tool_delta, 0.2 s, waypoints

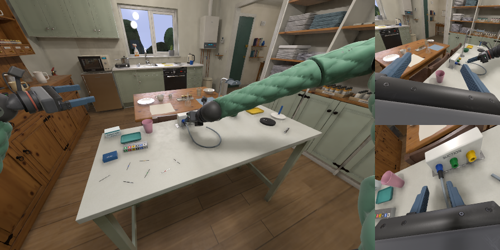R 16 358 614, -42 60 68, 91 22 36, 40. L -402 155 473, 58 7 81, 79 20 -58, 110. Camera 464, 0 53 85, 100 0 0

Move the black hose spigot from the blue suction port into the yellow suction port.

R496510546 L500500500500500500500
